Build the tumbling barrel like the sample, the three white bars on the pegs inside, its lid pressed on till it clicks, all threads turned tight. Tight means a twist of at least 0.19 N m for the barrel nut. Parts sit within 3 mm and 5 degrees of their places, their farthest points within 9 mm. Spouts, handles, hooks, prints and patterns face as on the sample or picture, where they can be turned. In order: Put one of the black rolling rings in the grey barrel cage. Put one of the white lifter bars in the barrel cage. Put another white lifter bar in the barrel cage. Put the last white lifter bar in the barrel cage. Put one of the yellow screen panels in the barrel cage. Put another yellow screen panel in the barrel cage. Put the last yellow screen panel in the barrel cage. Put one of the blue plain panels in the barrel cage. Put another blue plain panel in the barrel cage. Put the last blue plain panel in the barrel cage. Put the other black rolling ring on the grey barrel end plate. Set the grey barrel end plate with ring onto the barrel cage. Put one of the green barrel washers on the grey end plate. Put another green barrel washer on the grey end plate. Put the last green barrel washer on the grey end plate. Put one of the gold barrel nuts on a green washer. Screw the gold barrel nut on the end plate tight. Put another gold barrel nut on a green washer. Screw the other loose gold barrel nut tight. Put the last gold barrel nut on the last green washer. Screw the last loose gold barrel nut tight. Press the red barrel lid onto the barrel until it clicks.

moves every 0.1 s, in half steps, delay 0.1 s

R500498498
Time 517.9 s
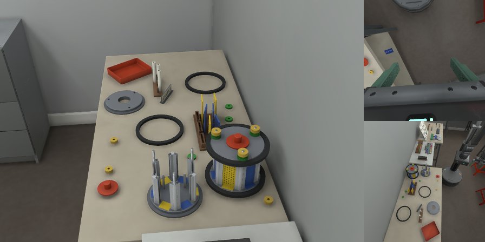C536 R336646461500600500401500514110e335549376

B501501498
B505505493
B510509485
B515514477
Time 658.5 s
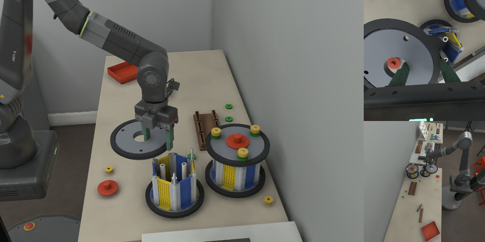C536 R481673469500600500587500451063e411557490

R557506467
R570506460
R572506460500500502500
R563506463
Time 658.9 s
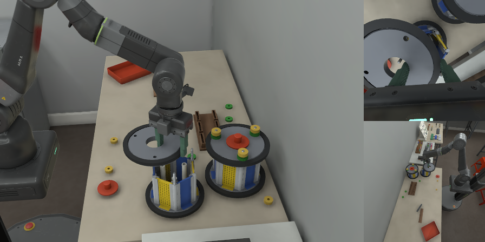C536 R493674462500600500587500451063e421563486

R542510475
R519514490
R504516498
R500514500
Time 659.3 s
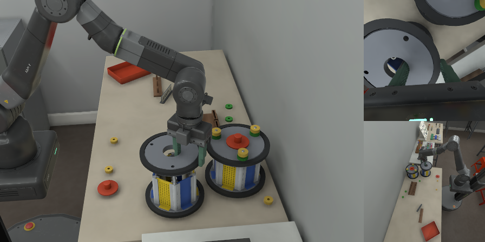C536 R503677456499600500587501451063e430569483

R498508500
hold
hold
hold
hold
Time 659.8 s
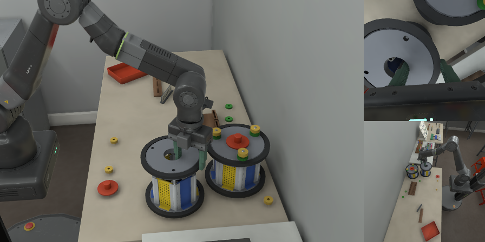C536 R504680456500600499587500451063e431571483

hold
R498510502
R498524502
R498532502
R498530502
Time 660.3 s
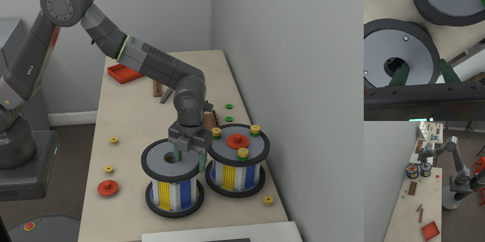C536 R504684456500600499587500451063e432572483

R496524502
R496514500500500500516
R498504500
R498502500
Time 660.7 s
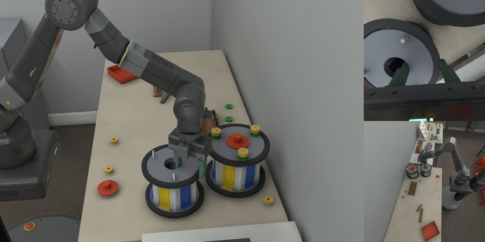C536 R504689456500600500587500451063e435574483

R498500500500500502500
hold
R498500502
hold
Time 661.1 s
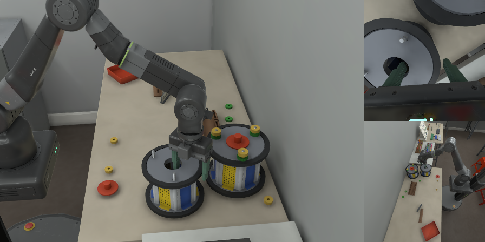C536 R504689456499600500587501451079e435574482

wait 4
R498498502
hold
hold
R498498502
hold
R498494502
R498474502
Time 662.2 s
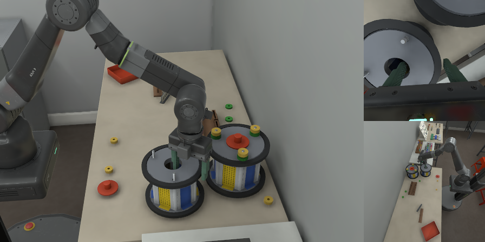C536 R504689456499600500587501451079e435574483

R500452506500500500466
R500440528500498500500
R500442554500496500500
R501450582500494498500
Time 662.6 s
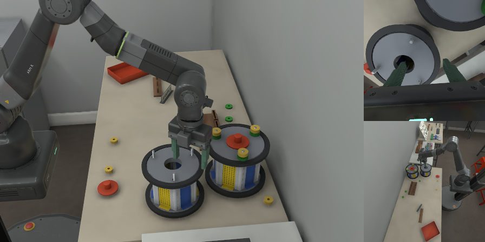C536 R504681459499600500587501452077e431571484

R502464598500494498500
R503480607500494500500
R503494609502494500500
R503514607502494500500
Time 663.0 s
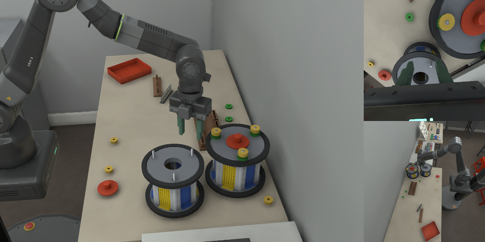C536 R505673479500600499590500455045e426567494

R502534600500494498500
R501558586500494498500
R502576568
R502594546502498500500
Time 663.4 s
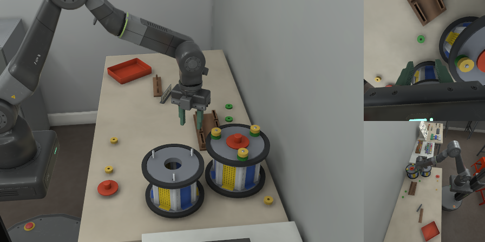C536 R506682502500600500592500460045e429569504

R500602530
R497604514
R498598504
R498576500
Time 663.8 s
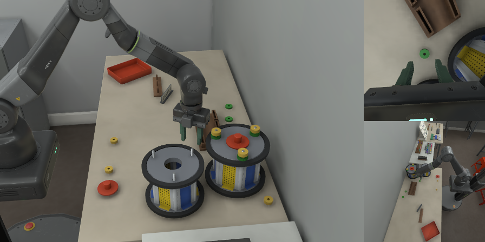C536 R506705508500600500592500460045e439579510

R498552500
R498524500
R498506500
hold
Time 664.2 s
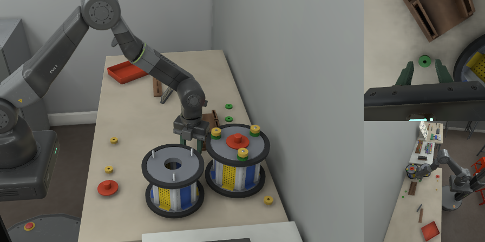C536 R506715508500600500592500460045e445586511

hold
hold
hold
R500498498
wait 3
R498510498
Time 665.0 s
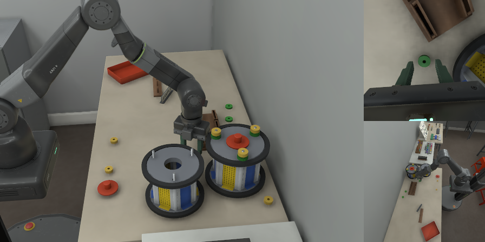C536 R506715508500600500592500460045e445586511

R498522498
R498524498
R498516500500500500460
R498506500500500500460
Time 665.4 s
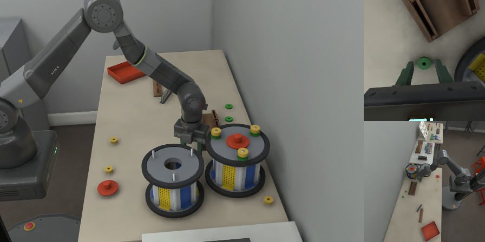C536 R506718508500600500592500460045e447588511

R498502500500500500460
R498500500500500500463
hold
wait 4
R498478500
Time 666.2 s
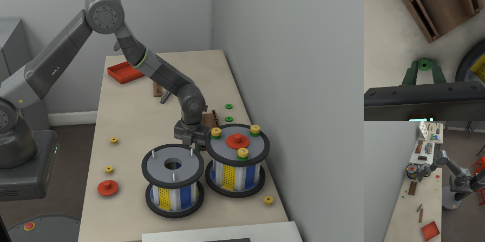C536 R506719508500600500592500460028e447589511

R498450500
R498420498
R499404494
R498400478
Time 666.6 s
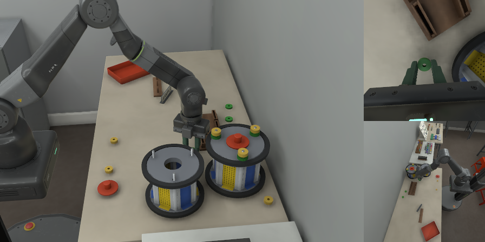C536 R506710508500600500592500460028e442583510

R497406458
R497416438
R496426425
R495432417
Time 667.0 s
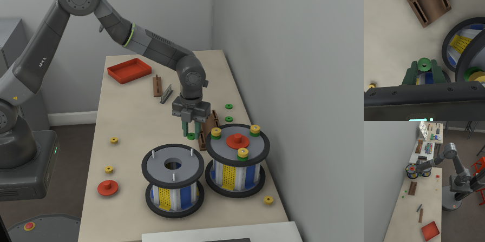C536 R506690499500600500592500460028e433573504

R495436413
R495442413
R495448417
R495464433
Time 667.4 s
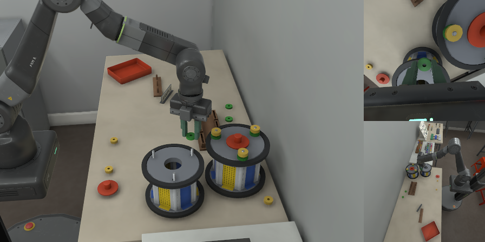C536 R505677483500600501592500460028e428567494

R498480454
R498492476
hold
hold
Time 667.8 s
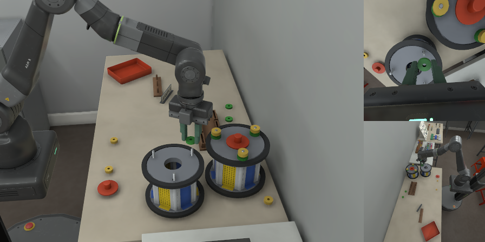C536 R505671470500600501592500461028e426566490

hold
hold
hold
R498500502
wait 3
R501514508
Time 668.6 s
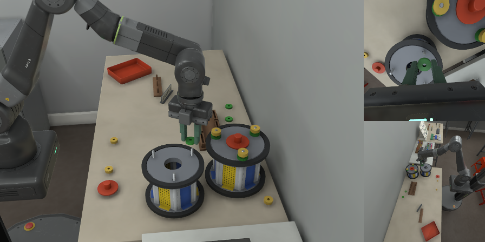C536 R504671470500600500592500460028e426566490

R505530514
R505534512498500498500
R501528506
R498524502
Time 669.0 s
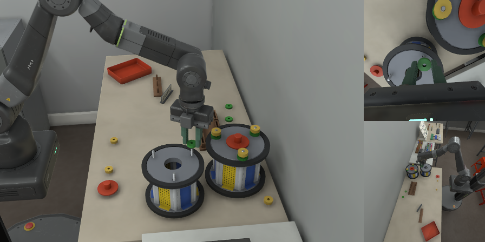C536 R505676472500600500592500460028e429568491

R498518502
R498510500
R498502500
hold
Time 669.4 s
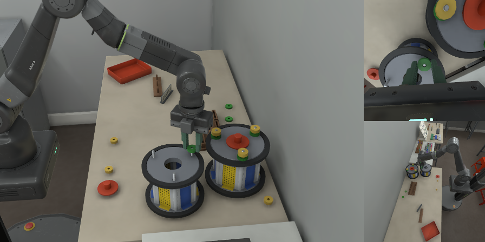C536 R505680472501600500592499460028e430570491

hold
R498510502
R498520502
R498520500
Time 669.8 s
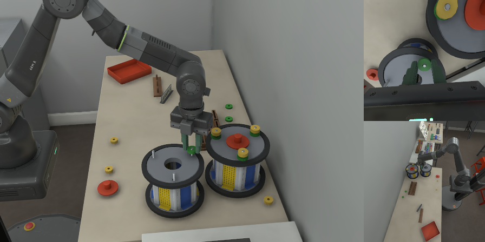C536 R505681472501600500592499460028e431570491

R498514500500500500514
R498508500
hold
hold
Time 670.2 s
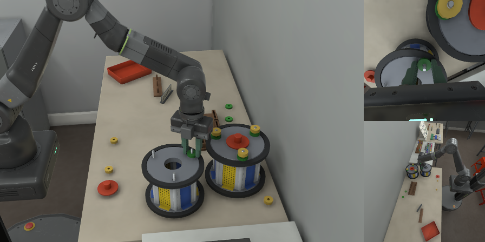C536 R505685472500600500592499460030e432571491

hold
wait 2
R498474502500498500500
R500450506500496500504
R508440523500486500500
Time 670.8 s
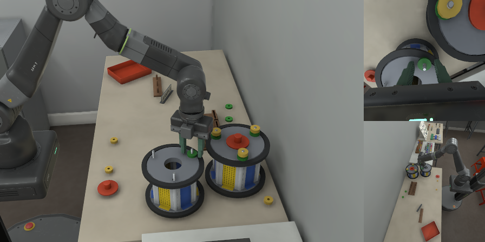C536 R505683472500600500592500461042e432571491

R515446541500474500500
R520462552500466500500
R521482556500464500500
R521498556500464500500
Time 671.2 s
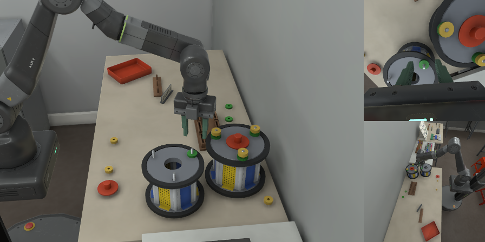C536 R508673479501600500597499474045e428568494

R521504556500462500500
R521506556500462500500
R521510556500462500500
R521514556502462500500
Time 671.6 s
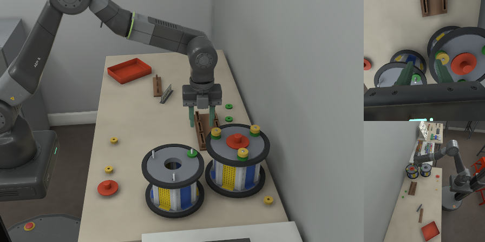C536 R514673492500600499600500506046e432571500

R521516556502464500500
R521518556500464500500
R523518556500462498500
R522520554500462498500
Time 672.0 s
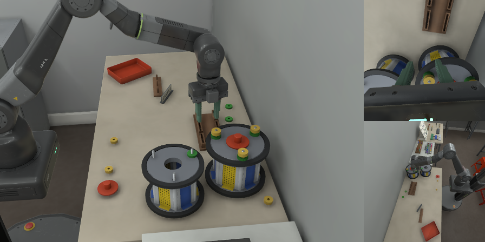C536 R519676505500600500594500534046e436576506

R521520556500464500500
R521522556500464500500
R521524556502462500500
R522524554502462500500
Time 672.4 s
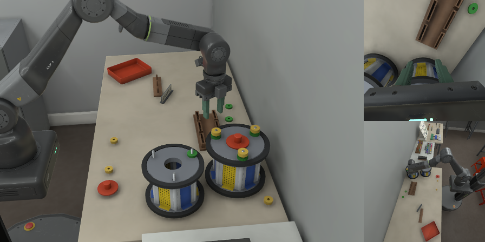C536 R524681517500600500581500559046e441582513

R522524554500464500500
R521526556500464498500
R521526556500462498500
R522528554500462500500
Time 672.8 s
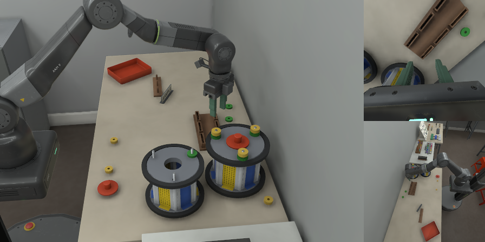C536 R530687530500600500561500579046e445590519

R522528554500464500500
R522530554502464500500
R521530556502462500500
R522530554500462498500
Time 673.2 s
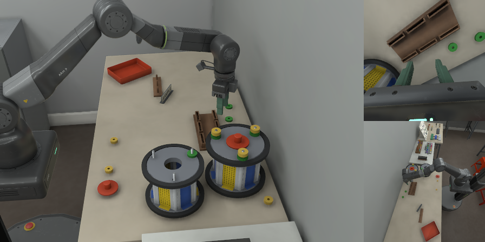C536 R535694542500600500536500593046e450600526

R524530554500464498500
R522532554500464500500
R522538554500464500500
R518544550502466498500
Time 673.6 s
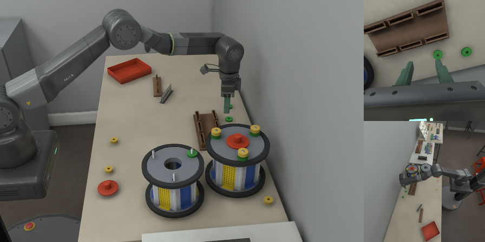C536 R540701554500600500508500600046e454614533

R515548537502472498500
R508548521500486500500
R501544506500496500500
R500524498
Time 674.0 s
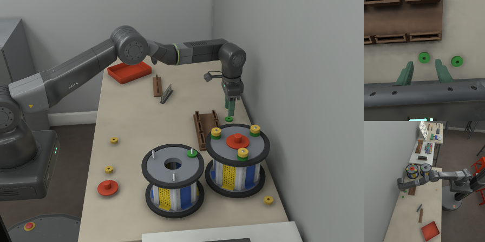C536 R543710562500600500489500599046e457629539

R498506496
R498498498
hold
hold
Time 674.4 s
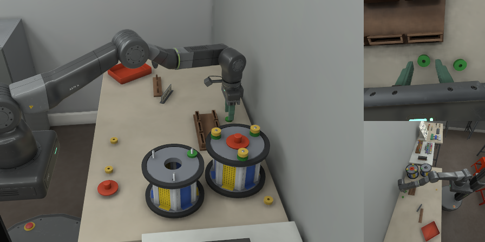C536 R544715563500600500488500599046e458631539

hold
R498496496
hold
R498496496
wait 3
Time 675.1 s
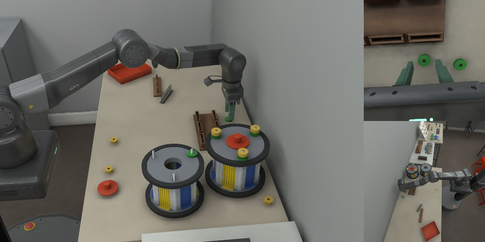C536 R544715562500600500488500599046e458630538

R498510498
R498522498
R498522500
R498514500500500500460
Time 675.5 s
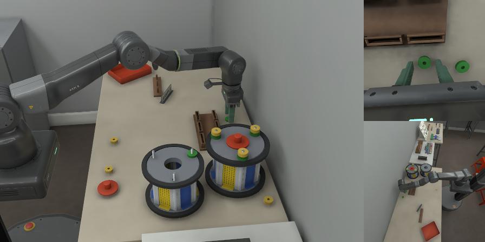C536 R544718562500600500488500599046e458632539

R496508498500500500460
R498504498500500500460
R498498498
R498498498500500500465
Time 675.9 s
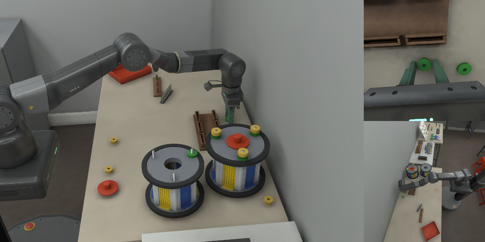C536 R544720562500600500488500599027e458633539

hold
hold
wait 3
R498476498
R496450498
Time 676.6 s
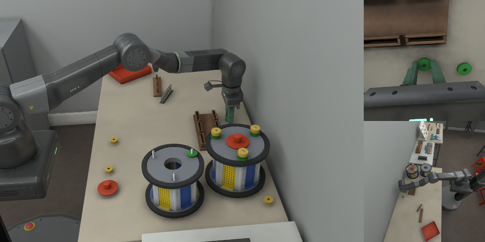C536 R544720562500600500488500599026e458634539

R495432494
R489426487
R475434464
R459446440
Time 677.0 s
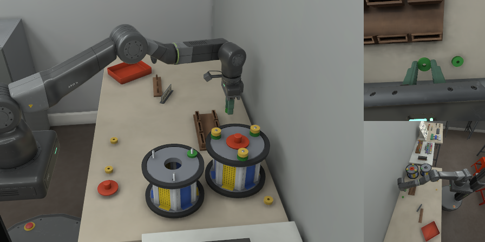C536 R543707561500600500488500599026e456624537

R448456425
R444460421
R442462421
R442462419
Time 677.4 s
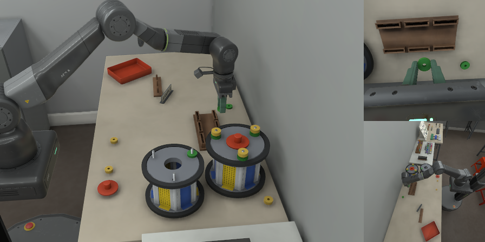C536 R533697547500600501488499599026e449601529

R443462417
R442464419
R442466419
R442468419
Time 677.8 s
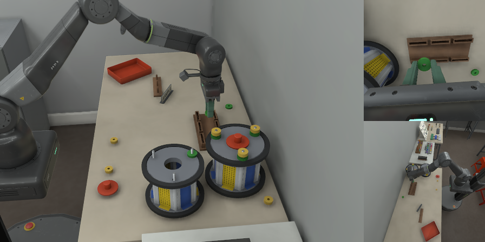C536 R520689529500600501488499599026e441584519

R440468419
R440468419
R443468417
R443470417
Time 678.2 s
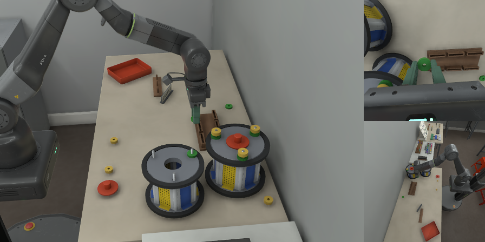C536 R508683511500600501488499599026e431572509

R442470419
R442470419
R440472419
R440474419
